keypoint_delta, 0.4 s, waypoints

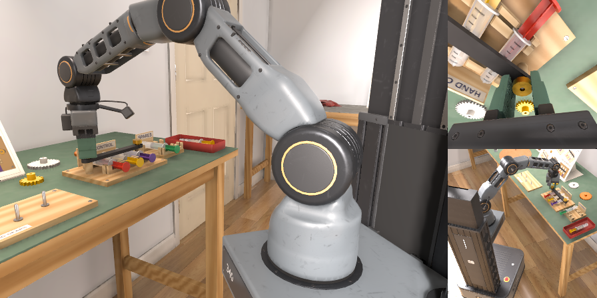R -329 191 730, 0 100 0, 41 0 -91, 25. Base. Camera 259, 0 24 97, 100 -1 0

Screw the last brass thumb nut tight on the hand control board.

R499500501533500491466500508 B500500500
